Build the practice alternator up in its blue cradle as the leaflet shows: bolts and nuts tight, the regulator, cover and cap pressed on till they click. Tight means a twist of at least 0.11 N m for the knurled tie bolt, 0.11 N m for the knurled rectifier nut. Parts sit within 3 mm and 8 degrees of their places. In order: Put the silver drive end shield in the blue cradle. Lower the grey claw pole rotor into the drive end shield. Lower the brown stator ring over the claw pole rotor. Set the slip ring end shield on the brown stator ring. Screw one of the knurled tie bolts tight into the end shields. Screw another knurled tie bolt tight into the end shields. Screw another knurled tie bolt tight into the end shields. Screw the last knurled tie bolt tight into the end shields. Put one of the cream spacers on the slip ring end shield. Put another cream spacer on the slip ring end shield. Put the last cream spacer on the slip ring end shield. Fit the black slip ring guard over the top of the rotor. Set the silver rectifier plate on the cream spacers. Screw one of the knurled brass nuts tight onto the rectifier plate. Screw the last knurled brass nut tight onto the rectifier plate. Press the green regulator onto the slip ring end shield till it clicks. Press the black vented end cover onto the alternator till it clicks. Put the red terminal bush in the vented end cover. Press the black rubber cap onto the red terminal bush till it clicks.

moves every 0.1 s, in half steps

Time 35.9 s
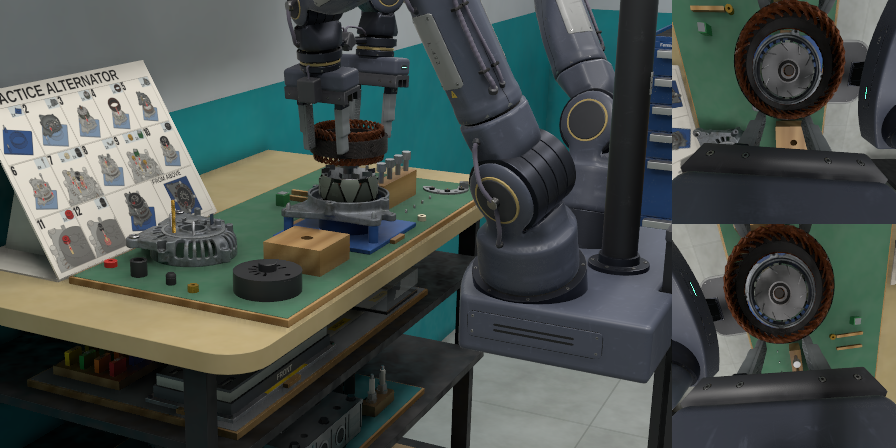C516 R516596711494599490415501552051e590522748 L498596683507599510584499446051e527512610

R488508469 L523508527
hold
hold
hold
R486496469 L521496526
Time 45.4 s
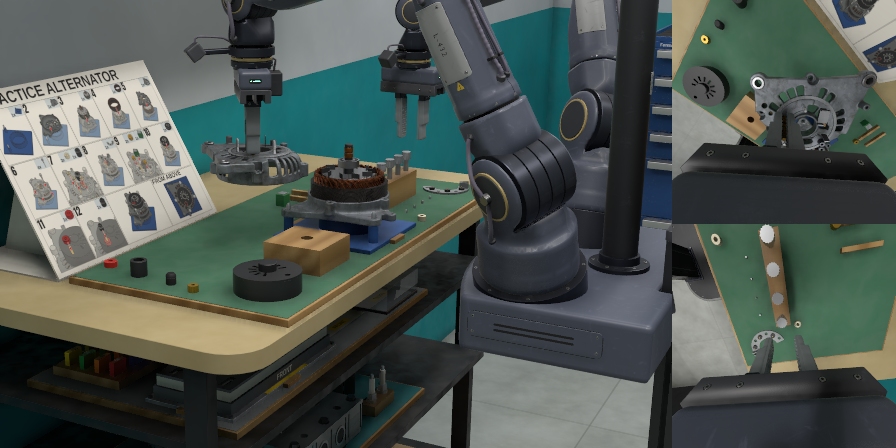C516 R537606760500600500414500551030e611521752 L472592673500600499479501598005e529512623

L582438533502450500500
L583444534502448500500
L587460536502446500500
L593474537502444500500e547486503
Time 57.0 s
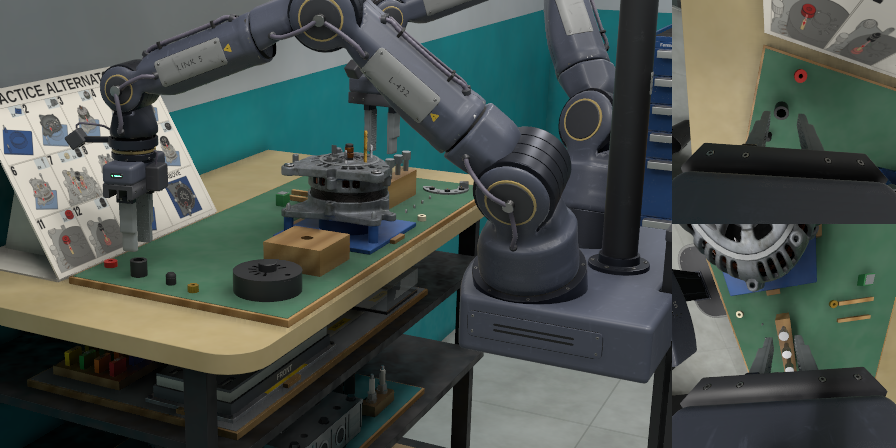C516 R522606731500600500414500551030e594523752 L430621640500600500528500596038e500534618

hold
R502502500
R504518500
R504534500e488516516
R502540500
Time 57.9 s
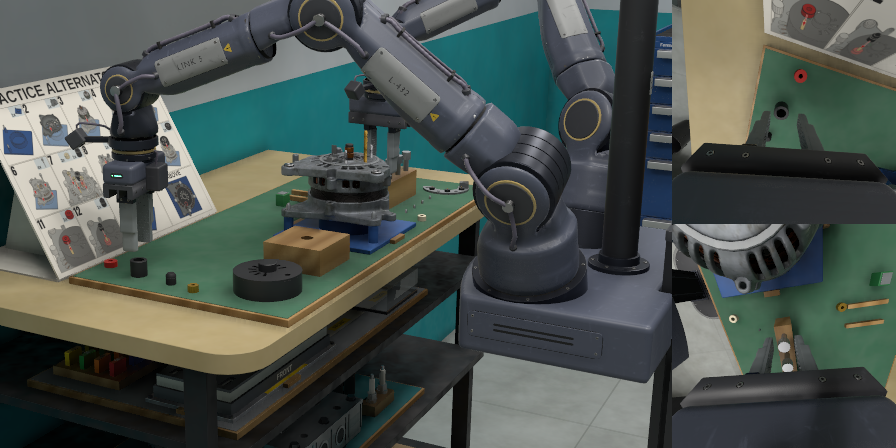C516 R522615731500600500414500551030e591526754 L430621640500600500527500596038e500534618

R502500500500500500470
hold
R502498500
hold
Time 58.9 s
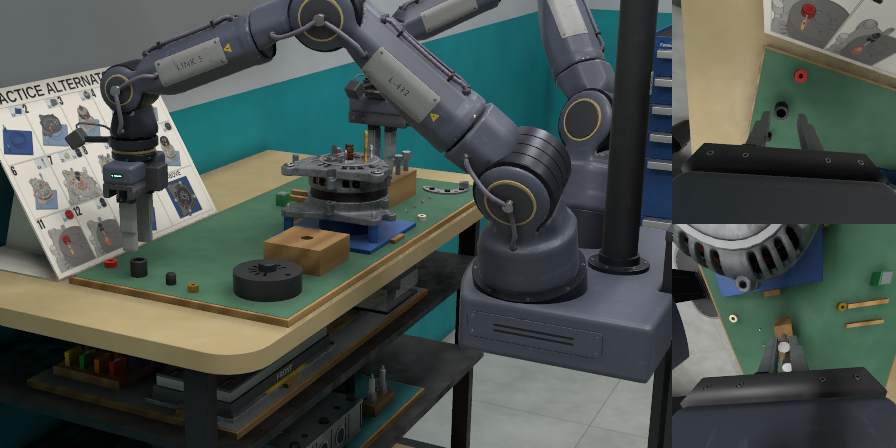C516 R522614731500600500414500551015e592526754 L430622640500600500527500596038e500534618

R502434498
R502430498500496500500
R501430490500480500500
R498436480500458500500
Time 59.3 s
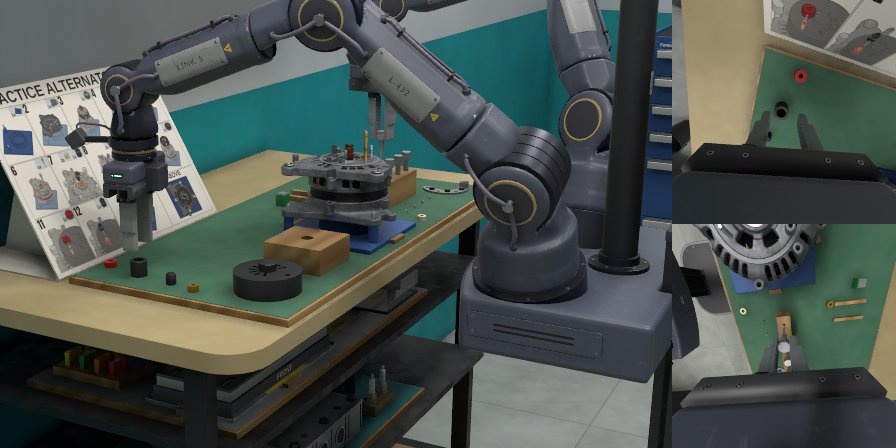C516 R522599730500600500411500545015e596522750 L430621640500600500527500596038e500534618

R496450468500432500500
R495460460500412500500e481514512
R495466456500402500500
R493468457500398500500
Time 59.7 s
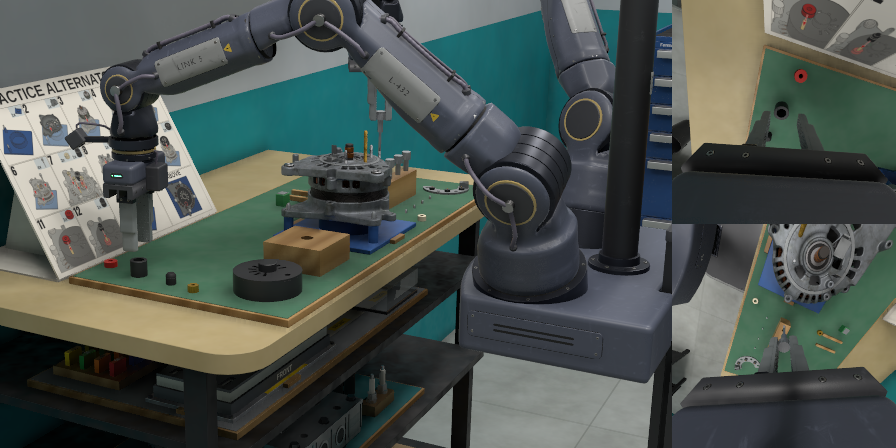C516 R521590723500600500401500487015e593524752 L430621640500600500527500596038e500534618

R493468455500400500500
R495470454500402500500
R495478458500410500500
R496492468500426500500e467524512
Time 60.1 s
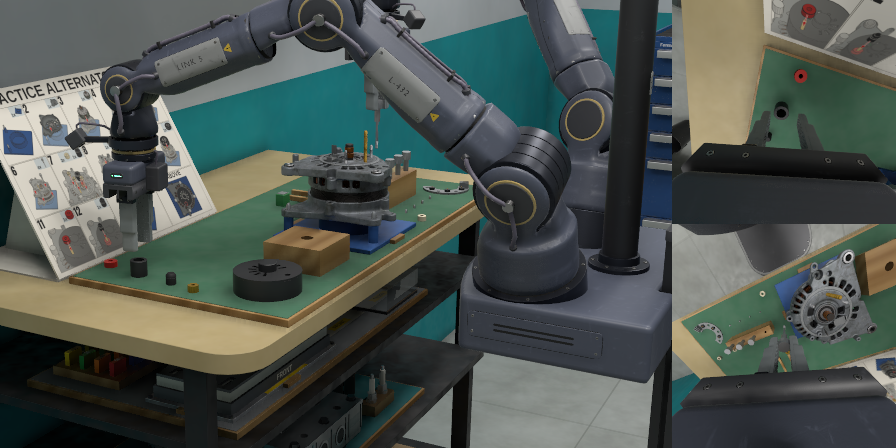C516 R519584713500600500434500425015e587527753 L430621640500600500527500596038e500534618

R499512478500450500500
R501526488500474500500
R501518494498490500500
hold
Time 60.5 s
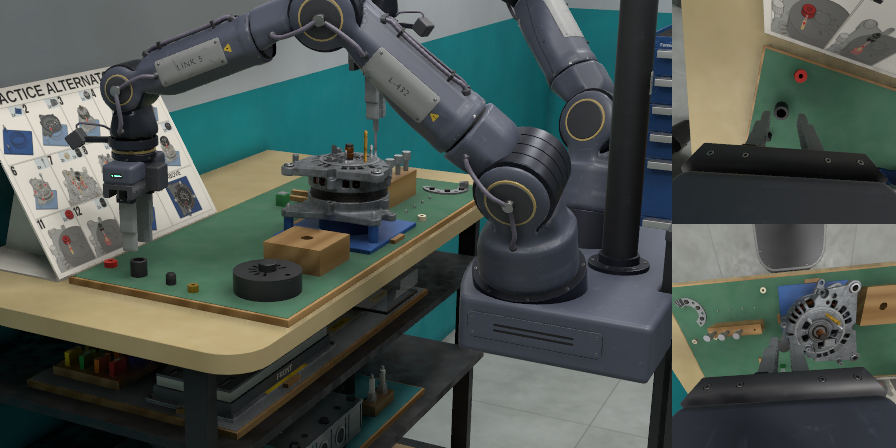C516 R518587710501600500455500411015e583530755 L430622640500600500527500596038e500534618

hold
R502500502
R502504502
R502508502
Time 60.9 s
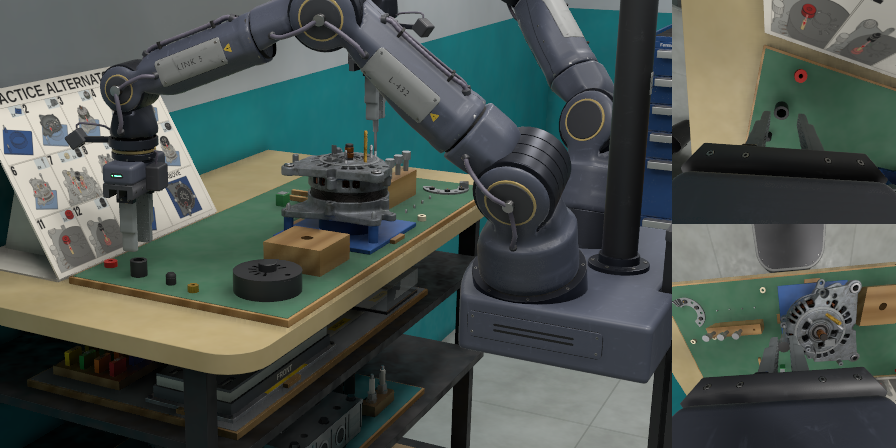C516 R518588710500600499455500411015e583530755 L430621640500600500527500596038e500534618

R502506502
R502504502
R502504500
hold
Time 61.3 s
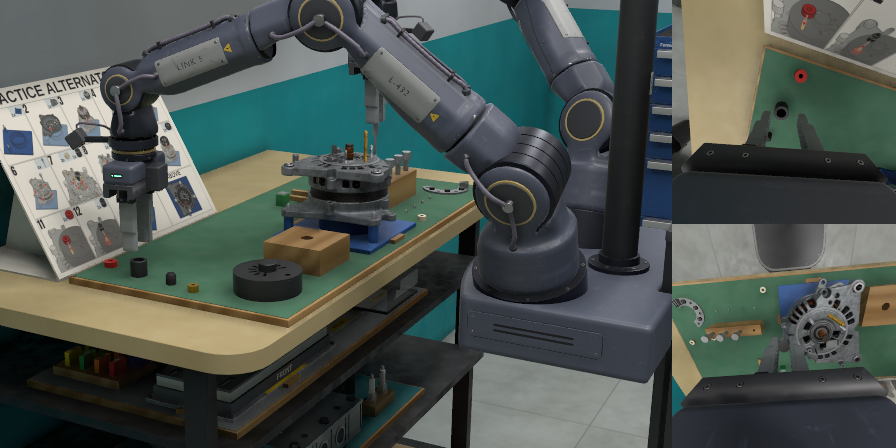C516 R518589711500600499455500411015e583531755 L430621640500600500527500596038e500534618

R502502500
R502504500
R502504500
R502504500
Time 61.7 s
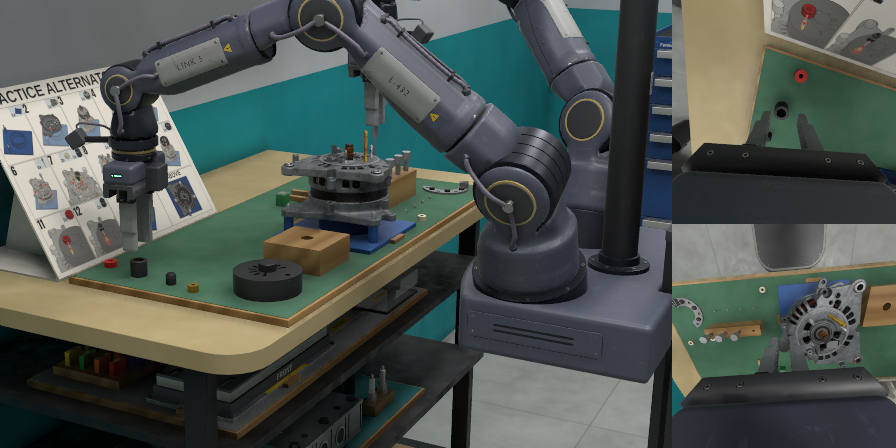C516 R518590711500600499455500411015e583531755 L430621640500600500527500596038e500534618

R504506500
R504508500
R502510500
R502510500
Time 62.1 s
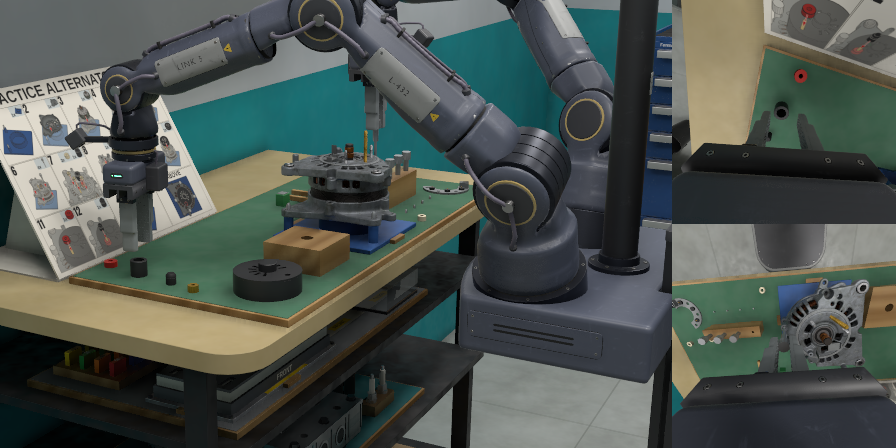C516 R518592711501600499455500411015e582531756 L430621640500600500527500596038e500534618

R502510500
R502510500
R502510500
R502510500
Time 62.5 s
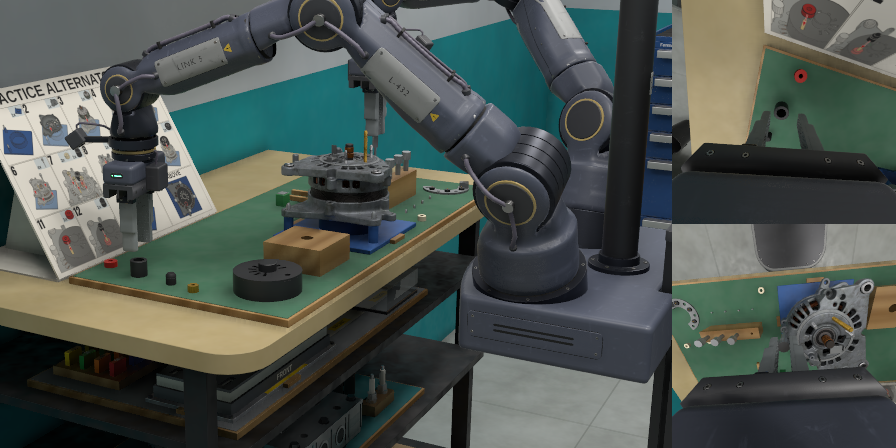C516 R518595711501600499455500411015e582532756 L430621640500600500527500596038e500534618

R502510500
R502510500
R502510500
R502510500
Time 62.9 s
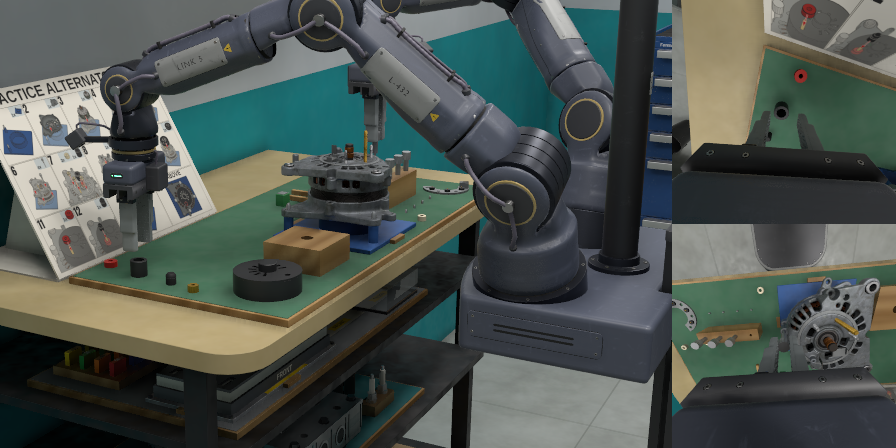C516 R518597711500600499455500411015e582533757 L430621640500600500527500596038e500534618

R502510500
R502510500
R502510500
R502510500
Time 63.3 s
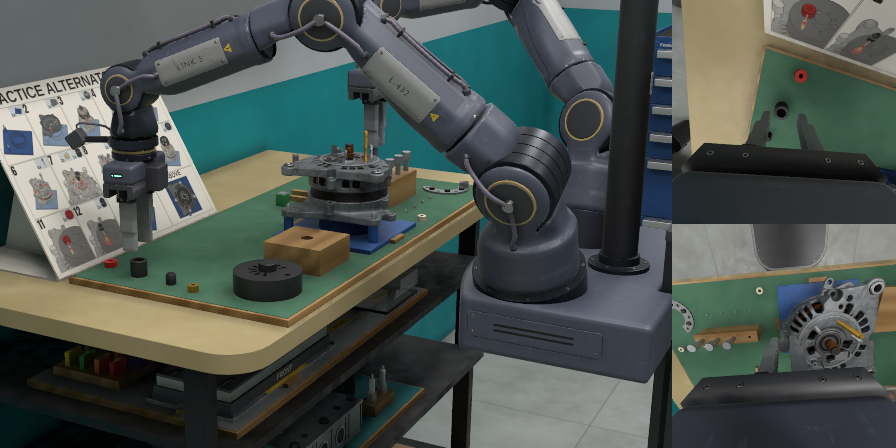C516 R518599711501600499455499411015e581533757 L430621640500600500527500596038e500534618

R502508502
R502498500500500500500
R502498502
hold
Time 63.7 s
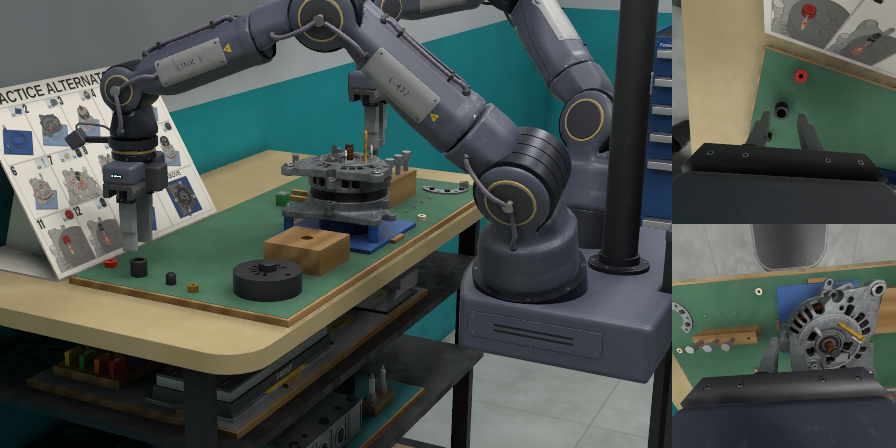C516 R518600710501600499455499411015e581534757 L430622640500600500527500596038e500534618

hold
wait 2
R500500502502546502500
R502500502502594502500
R502502502502612500500
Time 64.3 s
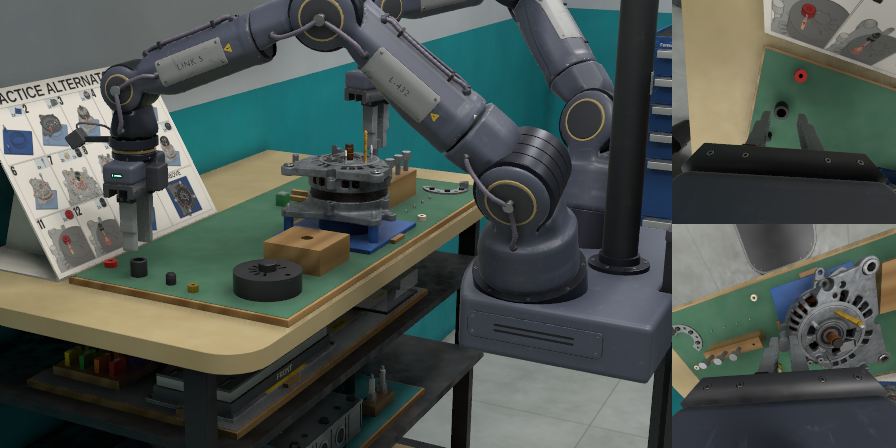C516 R518600710500600499429500430015e582530755 L430621640500600500527500596038e500534618

R502502500502614500500e507474475
R502502500502612500500
R502502500500612500500
R502502500500612500500
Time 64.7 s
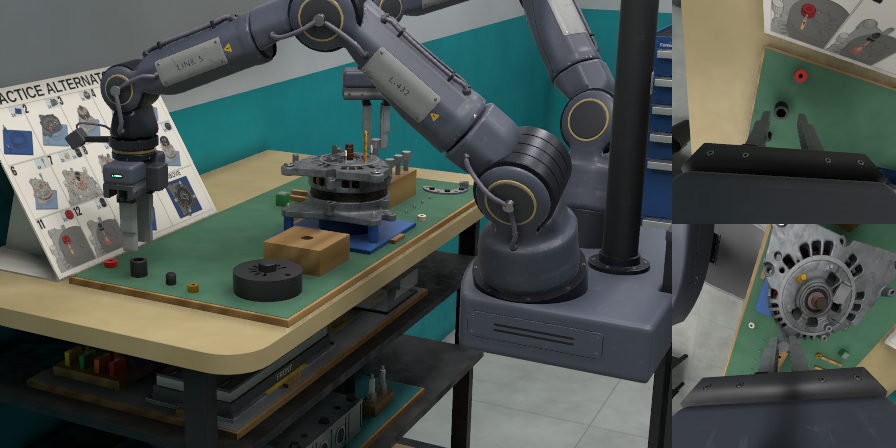C516 R519600710500600500400500506015e585524749 L430621640500600500527500596038e500534619

R502502500500612500500
R502502500500612500500e503484477
R502502500500614500500
R500502500500614500500
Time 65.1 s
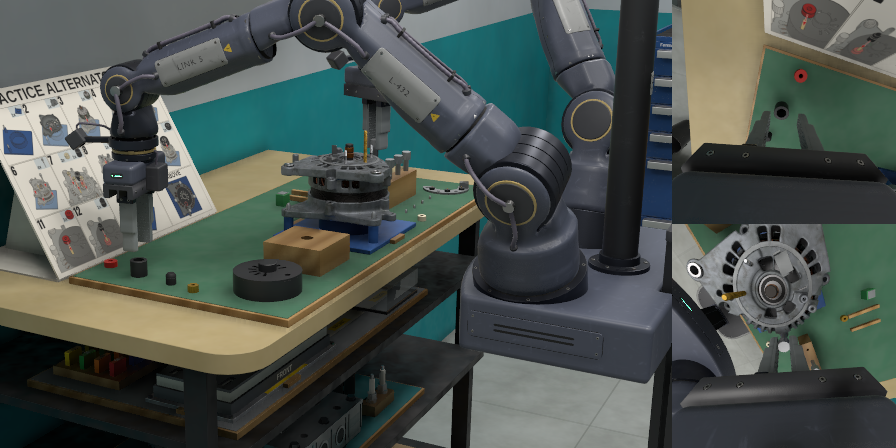C516 R519600710500600500438500578015e587520743 L430622640500600500527500596038e500534619

R500502500500612500500
R500502500500614500500
R500502502500612500500
R500502502500614500500e498492484
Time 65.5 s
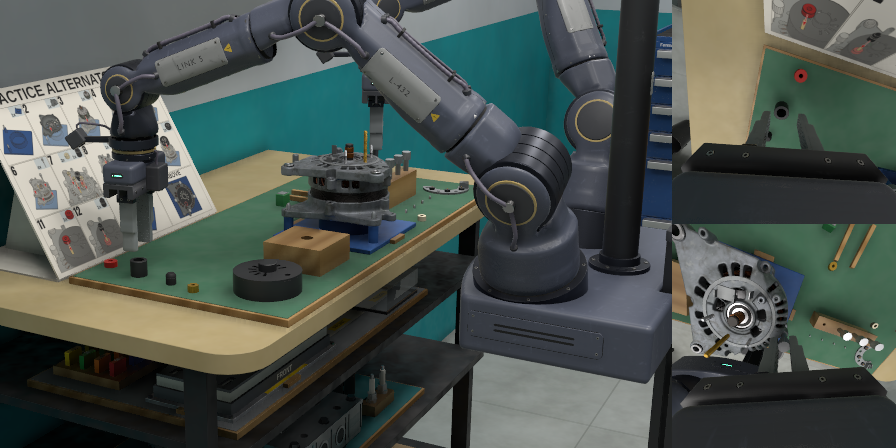C516 R519600710500600500516500599015e588516738 L430621640500600500527500596038e500534619

R500502502500612500500
R500502502500612500500
R500502502500614500500
R500502502500612500500
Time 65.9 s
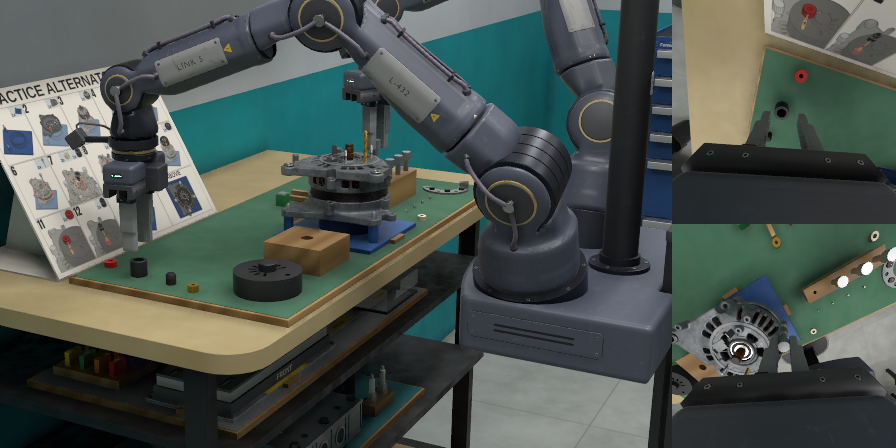C516 R519600710500600500584500555015e588514734 L430621640500600500527500596038e500534619

R500502502500612500500
R502504502500614500500
R502504502502614500500e498496486
R502502502502614500500
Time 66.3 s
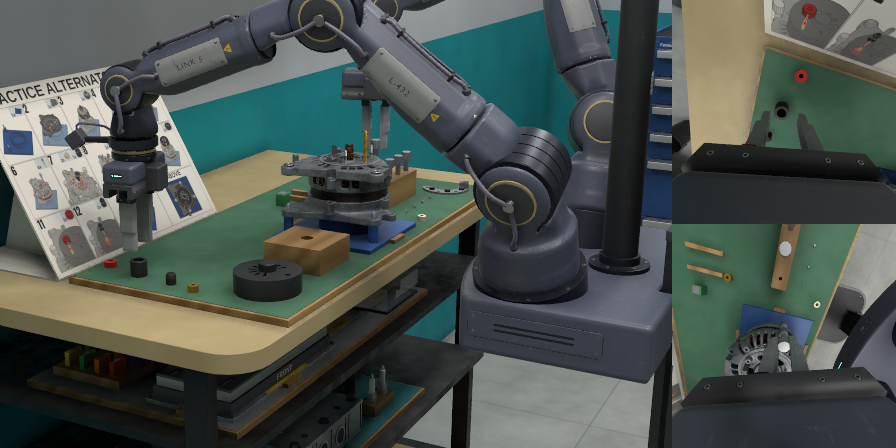C516 R518600710500600500597500475015e589512730 L430622640500600500527500596038e500534619

R502502502500612500500
R502502502500612500500
R502504502500604500514
R502504502500572500507
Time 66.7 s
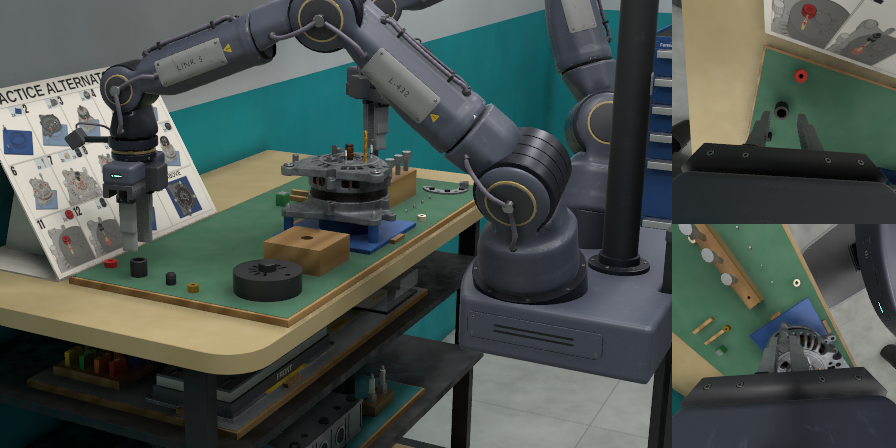C516 R518600710500600500548500413015e589511726 L430621640500600500527500596038e500534619

R502502502500524500500
R502502502500462500500
R502500500500412500500
R504496500500394500500
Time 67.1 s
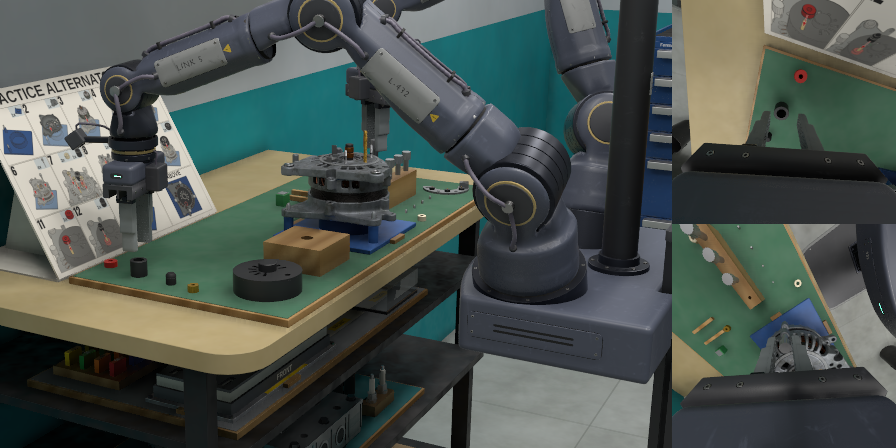C516 R518600710500600500565500424022e589511727 L430622640500600500527500596038e500534618

R504496500500390500500
R502498500500388500500e495510525
R502500500500386500500
R502498502500388500500
